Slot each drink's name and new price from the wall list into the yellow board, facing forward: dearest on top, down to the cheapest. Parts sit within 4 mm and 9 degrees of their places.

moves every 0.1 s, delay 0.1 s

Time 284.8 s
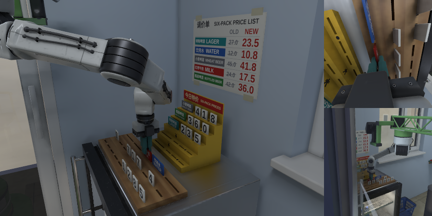C518 R480614455500600500410500456005e473516383

hold
hold
R500491500
R501482502
R507479511
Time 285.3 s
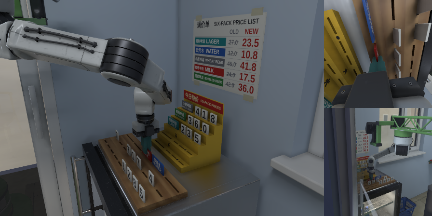C518 R480612456500600500410500456004e473516383

R514482522
R520484531
R523486536
R524487539
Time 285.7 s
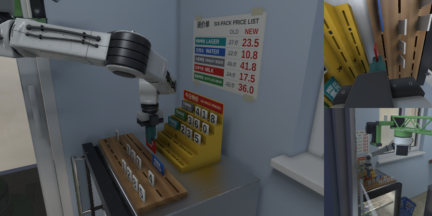C518 R485605464500600499410499456004e475512390

R524488540
R523490536
R520493532
R515497524
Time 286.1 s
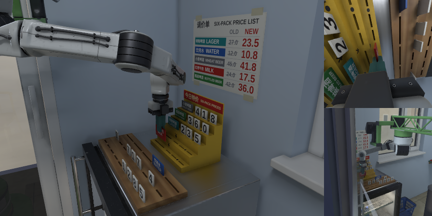C518 R496600480499600499410499456004e477512406

R510499517
R506502508
R502504503
R501504500
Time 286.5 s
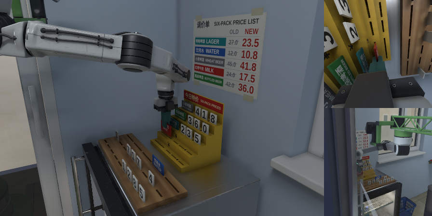C518 R501599487500600499410500456004e476513414

hold
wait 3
R500500500
R500502500
R500503500
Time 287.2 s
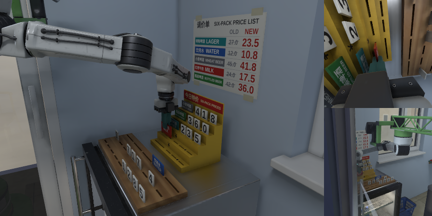C518 R501600488500600500410500456004e476514414

R500504500
R500505500
R499506500
R499505500
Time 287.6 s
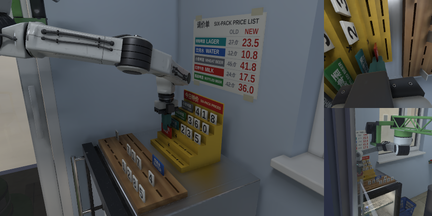C518 R501602488500600500410500456004e476515415

R500505500
R500505500
R500503500
R499501500
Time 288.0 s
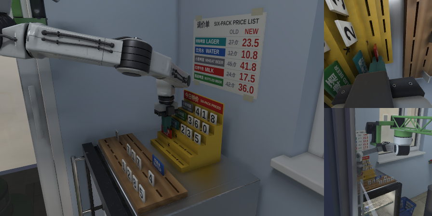C518 R501605488500600499410500456004e476517415

hold
hold
R500500500500500500514
R500500500500500500506
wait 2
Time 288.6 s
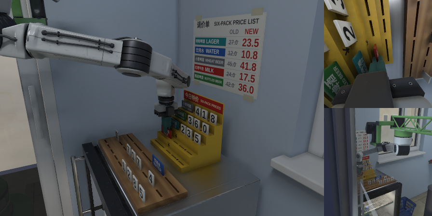C518 R501605488500600500410500456004e476517415

hold
hold
hold
hold
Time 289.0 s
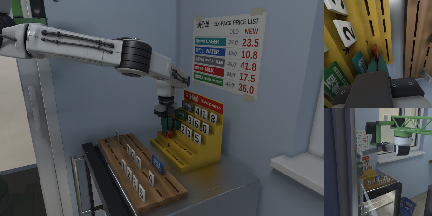C518 R501605488500600500410500456010e476517415

hold
hold
R499488500
R498477498
R494473490
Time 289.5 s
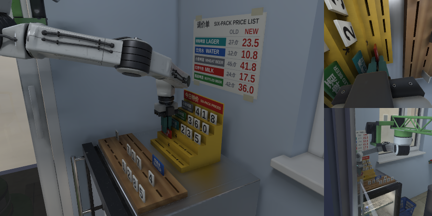C518 R501604488500600500410500456010e476516415

R487478479
R478487467
R471496458500500501511
R469503455
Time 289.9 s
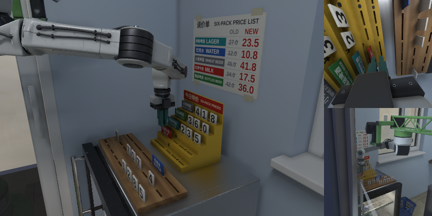C518 R495595480501600500410501456010e477509404

R468507454
R468509454
R469509454
R469509454500500500500e488501458
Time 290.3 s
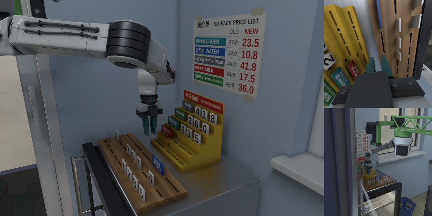C518 R482597461500600500410500456021e475506385

R469510455
R469510456
R471510459
R477510467
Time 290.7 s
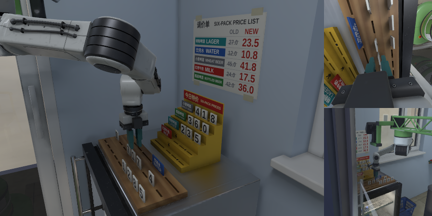C518 R468601441501600500410501456021e469506367

R484509477
R492507488
R497506495
R499504498
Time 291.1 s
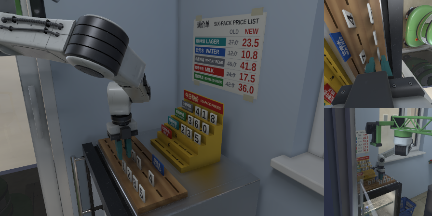C518 R461605431500600500410500456021e465507359

hold
hold
hold
R500512500
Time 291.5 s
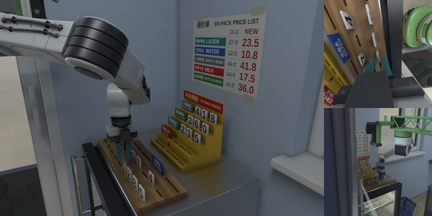C518 R461606431500600500410500456021e465507359

R500523500500500500479
R499520500
R500509500
hold
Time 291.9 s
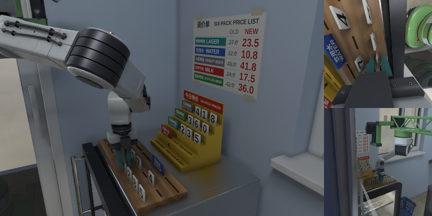C518 R461613431500600500410500456021e465512360

R500500500
hold
hold
R500500500
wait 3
R500491500
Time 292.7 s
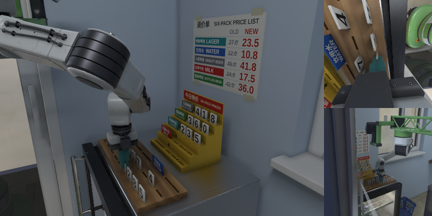C518 R461614431500600500410500456004e465512360

R501481500
R505471504
R510466509
R521468518
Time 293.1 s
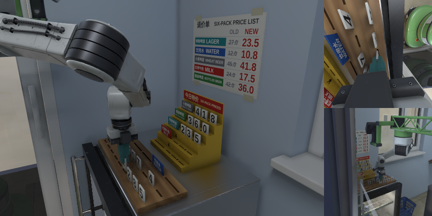C518 R461608431500600500410500456004e465507360

R532474525e509491518
R539484531e512498525
R540492532e513502530
R541497533e513505533
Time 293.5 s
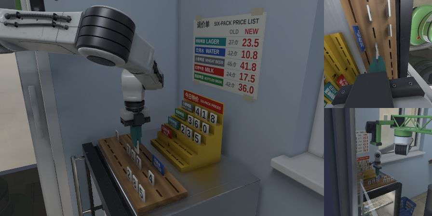C518 R474595441500600500410500456004e469502366

R542499533e511509533
R542503533
R541504533
R540506531
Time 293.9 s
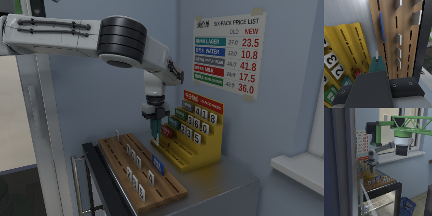C518 R492595455499600500410499456004e474505381

R537506529
R529507523
R520507515
R510506508
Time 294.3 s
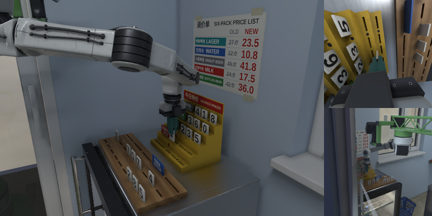C518 R506597466499600500410499456004e477510396

R504506503
hold
hold
R500500500
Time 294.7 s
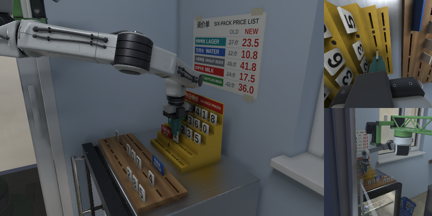C518 R510600469500600500410500456004e477513399

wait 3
R500500499
R500502498
R500504498
R500505499
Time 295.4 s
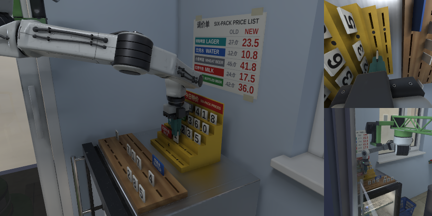C518 R510601469500600500410500456004e477513399

R500505500
R499505500
R499506500
R500506500
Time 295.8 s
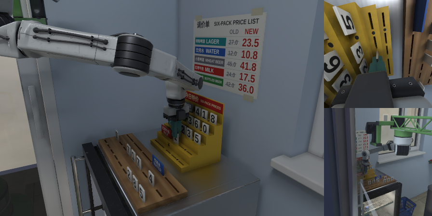C518 R510603468500600500410500456004e476514400

R500506500
hold
R500501500
hold
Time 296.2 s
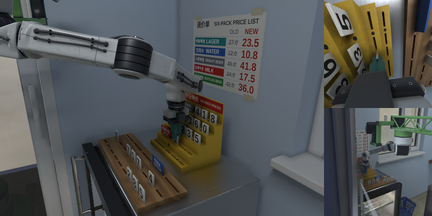C518 R510605468500600500410500456004e476515400

hold
R500501500500500500514
R500501500500500500506
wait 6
R500488500
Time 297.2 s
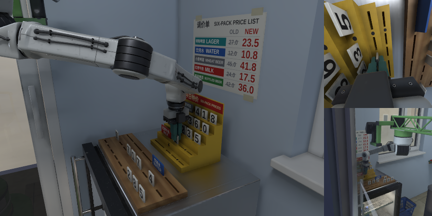C518 R510605468500600500410500456010e476516400

R499476499
R494470494
R487474488
R476484479
